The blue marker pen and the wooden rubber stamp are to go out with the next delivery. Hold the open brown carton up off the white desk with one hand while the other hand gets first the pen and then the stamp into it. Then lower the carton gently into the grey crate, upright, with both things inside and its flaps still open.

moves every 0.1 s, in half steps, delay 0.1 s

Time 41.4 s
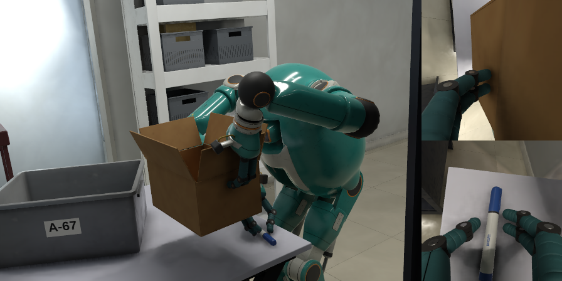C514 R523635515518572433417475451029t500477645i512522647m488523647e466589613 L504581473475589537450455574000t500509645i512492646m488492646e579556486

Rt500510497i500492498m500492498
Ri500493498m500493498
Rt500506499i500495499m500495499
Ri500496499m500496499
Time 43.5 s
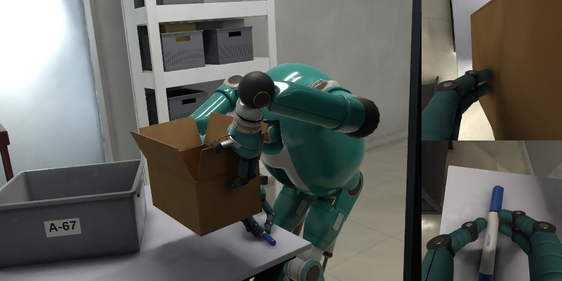C514 R523636515518572433417475450014t500485644i512516647m488516647e467590613 L504581473475589537450455574000t500509645i512492646m488492646e579556486

Rt500503501i500495500m500495500
Rt500498501i500495500m500500499
Ri500495500m500500499
Rt500502499i500499499m500496499
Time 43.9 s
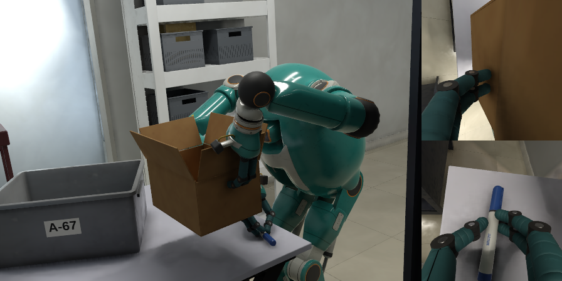C514 R523636515518572433417475451011t500486645i512512647m488515647e467590613 L504581473475589537450455574000t500509645i512492646m488492646e579556486

Rt500506498i500497498m500493498
Rt500510497i500494497m500491498
Rt500510496i500492497m500491497
hold
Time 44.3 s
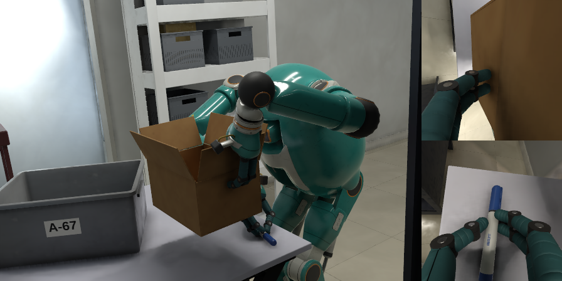C514 R522636515518572433417475451009t500487645i512512646m488514647e467590613 L504581473475589537450455574000t500509645i512492646m488492646e579556486

Rm500491497
Rt500508497
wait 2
R500504500t500504499i500496499m500495499
R499502502500502500500t500501500i500501500m500500501
R499502502491502498500t500499500i500502500m500502500
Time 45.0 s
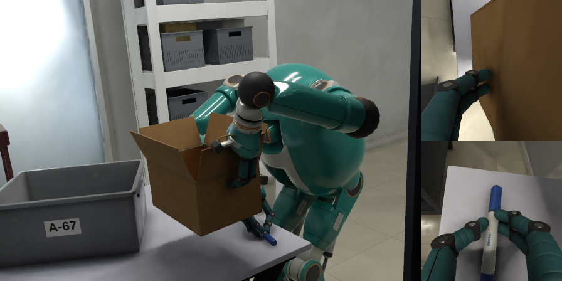C514 R522636515517572433417474451009t500487645i512512647m488515647e467590613 L504581473475589537450455574000t500509645i512492646m488492646e579556486

R499502502481500495500t500497500i500503500m500502500
R498504503477500494500t500496500i500505500m500503499
R498504503478502495500t500493500i500507500m500505499
R499506502487502497500t500492500m500503499
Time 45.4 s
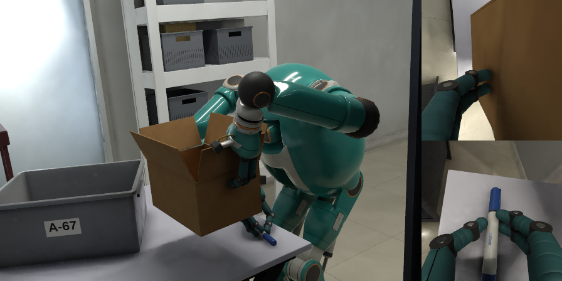C514 R522636515519562424416471455014t500485645i512515646m488518647e466598620 L503581473475589537450455574000t500509645i512492646m488492646e579556486

R500506500496500499500t500492501
R500506500t500491501
Rt500491502
Rt500498502i500496500m500496500
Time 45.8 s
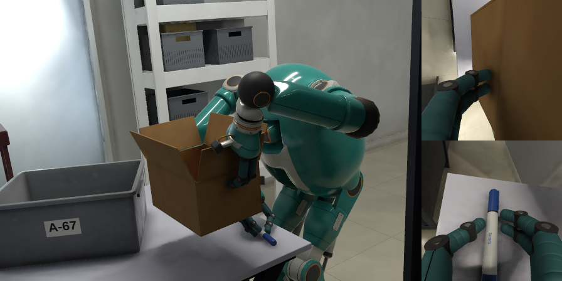C514 R522636515519558421415470457021t500482643i512520647m488520646e466600621 L503581473475589537450455574000t500509645i512492646m488492646e579556486

Rt500500502i500495500
Rm500496500
Rt500501502i500495500m500495500
Rt500502501i500495500
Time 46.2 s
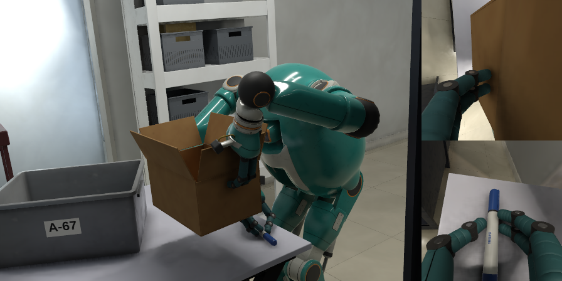C514 R522636515520558421415470456014t500485644i512515647m488516646e466600621 L504581473475589537450455574000t500509645i512492646m488492646e579556486

Rt500502501i500495500m500495500
Rt500498501i500495500m500501500
Ri500495500
Ri500495500m500500499
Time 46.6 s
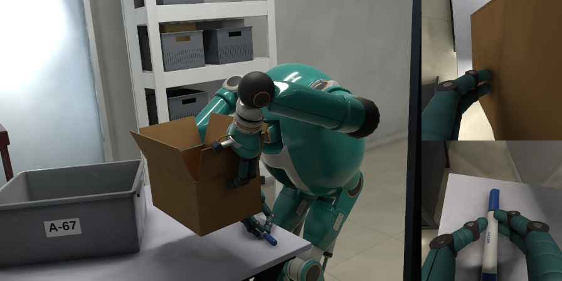C514 R522636515520558421415470456010t500486645i512509647m488516647e466600621 L504581473475589537450455574000t500509645i512492646m488492646e579556486

Rt500499500i500500499m500498499
Rt500503499i500497498m500496499
Rt500506499i500496498m500494499
Rt500506498i500495498m500494498
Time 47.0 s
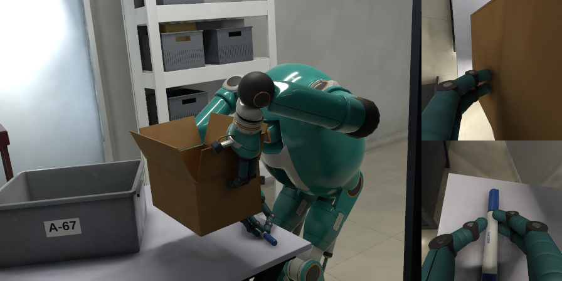C514 R522636515520558421415470457008t500486645i512509646m488514647e466600621 L504581473475589537450455574000t500509645i512492646m488492646e579556486

Ri500494498
hold
R498500499
R498494499
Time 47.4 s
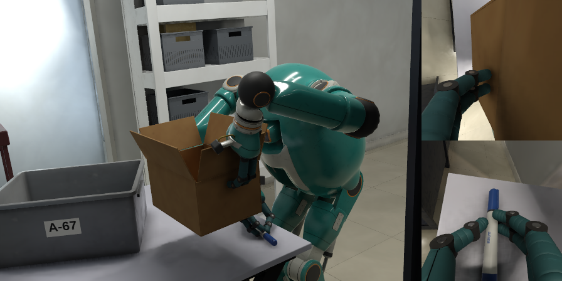C514 R522636515519558421415470457008t500486645i512509646m488514646e466600621 L504581473475589537450455574000t500509645i512492646m488492646e579556486

R500484500e494486495
R500474500t500503499i500498499m500496499e492480494
R500466500e491478493
R500464500i500502501e492480494
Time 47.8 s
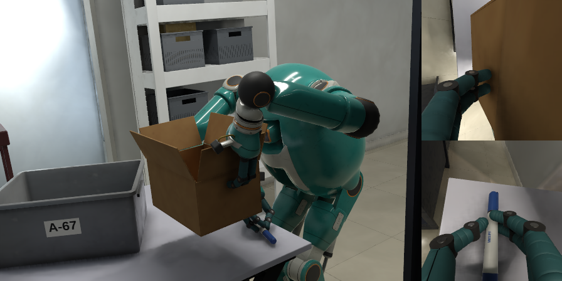C514 R522631515519559421415470457006t500486645i512505645m488514647e464596620 L504581473475589537450455574000t500509645i512492646m488492646e579556486

R500478500t500504499m500495498e495486496
R500492500t500502499i500501500m500496498
Rt500502500m500496499
Lt500483492i500513494m500514494
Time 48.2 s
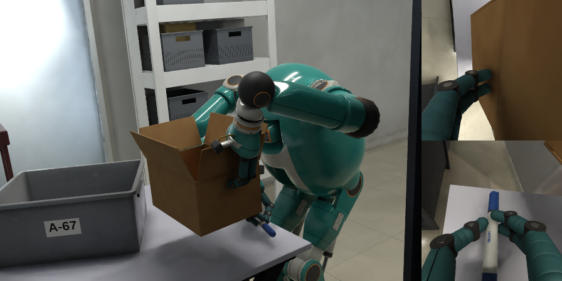C514 R522628515519559421415470457007t500486645i512506646m488514646e464594619 L504581473475589537450455574000t500509645i512492646m488492646e579556486

R500496500m500497499
R500482500t500503499m500496499
R500462503499498502500
R503434510498494506500 L500502503500502500500
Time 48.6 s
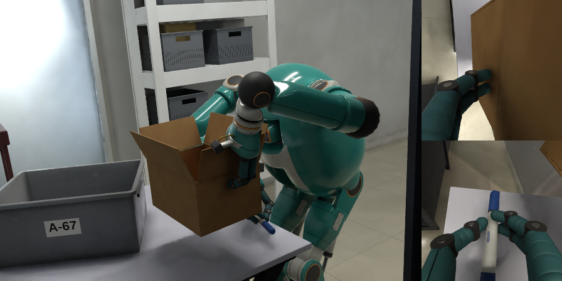C514 R522624515519558421416469456007t500486645i512506645m488514647e463592619 L503581473475589537450455574000t500509645i512492646m488492646e579556486

R506410518500488510500e473430489 L499506507
R507394523499484514500e470408489 L498508509500504500500
R510388529498480519500e471400495 L498508509502504501500
R510386533497476520500e473396502 L498510512502506501500
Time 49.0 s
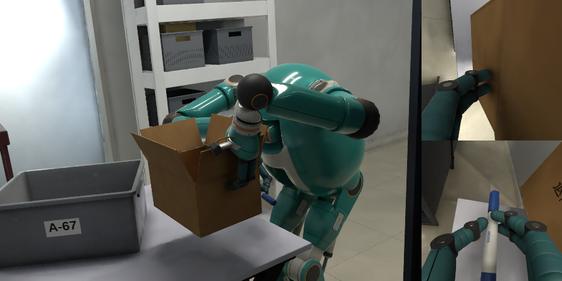C514 R524601520522559423425460447007t500486645i512506645m488514647e457574617 L503583475476589538451455575000t500509645i512492646m488492646e579557486

R510386536495474522500 L500512513500506500500
R510384536497474523500 L497512513500506500500
R505386535498474522500 L498514516500508500500
R495386532502478520500 L497520520500510500500
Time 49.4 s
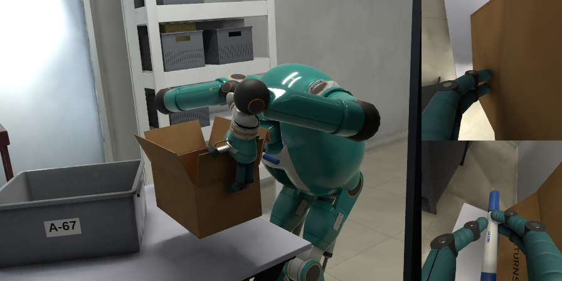C514 R526576529527562426445447436007t500486645i512506645m488514647e453552619 L503586478478590539455456578000t500509645i512492646m488492646e579559486

R480388528509486517500e501402521 L495524522498510499500
R459402513518500509500e510412516 L495524522498510499500e500508500
R440424498527514501500 L495522522500510500500e502510501
R426456484534528496500 L496516518500510500500
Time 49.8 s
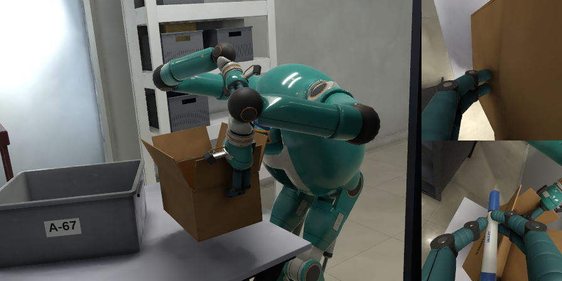C514 R517555532523572435450451429007t500486645i512506645m488514647e455533623 L502591483482590539461457582000t500509645i512492646m488492646e579561486

R419490477536538493500 L497514513500508500500
R420528472539542493500 L498510509
R424556470539540495500 L499504504502502501500
R437582473535534497500 L500500503
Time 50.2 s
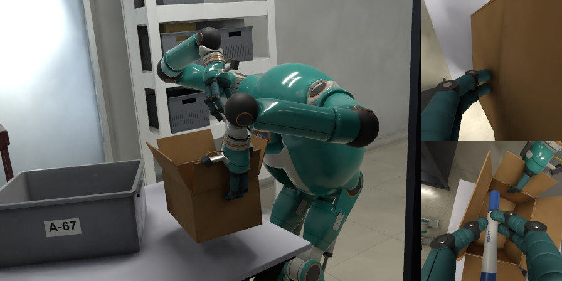C514 R500559527510588454428475436007t500486645i512506645m488514647e461530617 L501594485484591539464458583000t500509645i512492646m488492646e578562486

R452602477530526501500
R464612481526520503500e519540464
R471614482522516502500e518540468
R478614483517514501500i500499500
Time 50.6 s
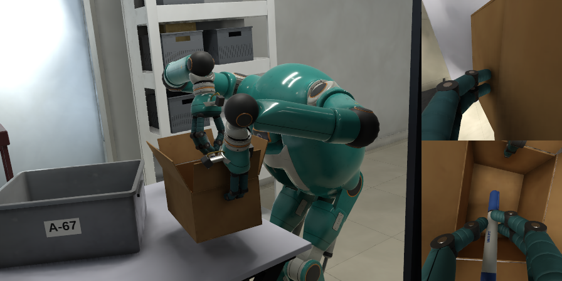C514 R490583523504596472418488445007t500486645i512506645m488514647e465539609 L501594485484591539465457583000t500509645i512492646m488492646e579562486

R484610488514510501500
R490592490509506502500
R493574492504504501500 L500500500
R499554494
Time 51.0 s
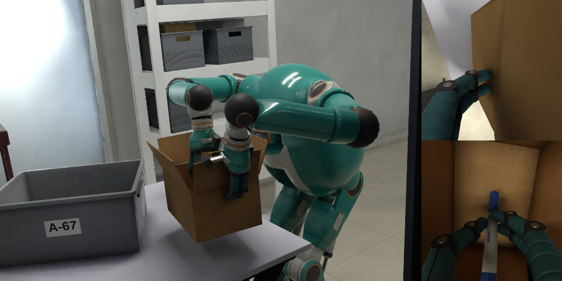C514 R488604520502598480415492449007t500486645i512506645m488514647e468550604 L501594485484591539465457583000t500509645i512492646m488492646e579562486

R498542496
R500532497
R501524498m500497499 Lt500482490m500514493
R501512498t500499500i500504500m500501500
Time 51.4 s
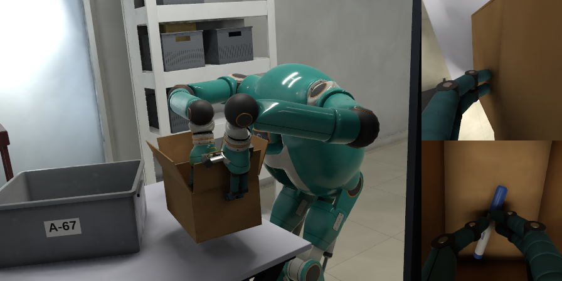C514 R488612520502598480415491449003t500488645i512506645m488511646e468554604 L501594485484591539465458583000t500509645i512492646m488492646e579562486

R500504500t500493501i500509501m500507501
Rt500490501i500514501m500510501
Ri500512501
Rt500495500
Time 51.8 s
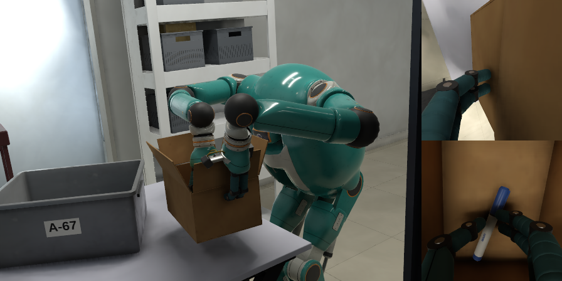C514 R488612520502598480415491449019t500481645i512515646m488518647e468554604 L501594485484591539465458583000t500509645i512492646m488492646e578562486

hold
hold
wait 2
R499480502e499480504
R498458506
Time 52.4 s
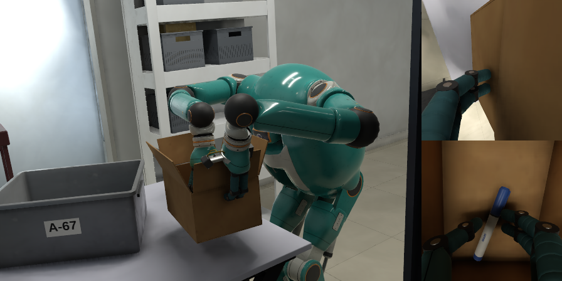C514 R488612520502598480415492449026t500478645i512521646m488521647e468553604 L501594485484591539465458583000t500509645i512492646m488492646e579562486

R497430513
R497410523498502499500
R491392537496502499500
R487388548493500499500e464440548
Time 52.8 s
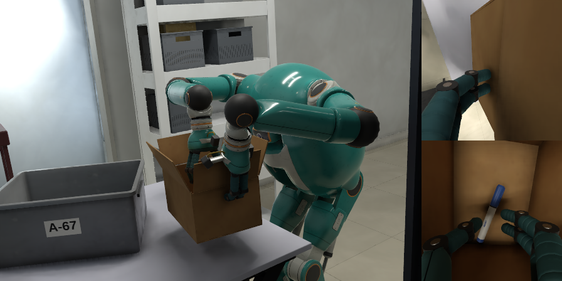C514 R487598522502598479414491449026t500478645i512521646m488521647e466546606 L501594485484591539465457583000t500509645i512492646m488492646e579562486

R484390559491500498500e462442561
R484396569490502497500t500496500i500505500m500504499e460446570
R481402579488502496500t500487500i500513500m500512499
R482412588485502496500t500487500i500514500m500513500
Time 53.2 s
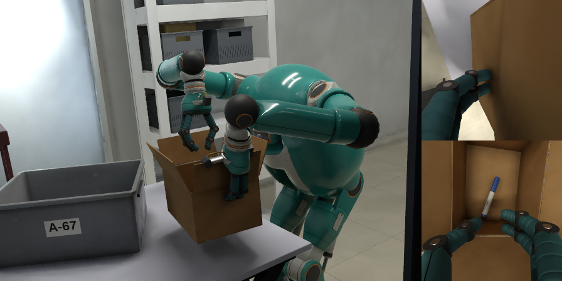C514 R483571537503596471414488451030t500476645i512523646m488523647e454531625 L501593485484590539465457583000t500509645i512492646m488492646e579561486

R485448593485504493500i500510500
R491480592483504492500 L502498501501498498500
R498530590483506489500 L503498502502496497500
R506572586483510486500t500499500 L505498504502496497500
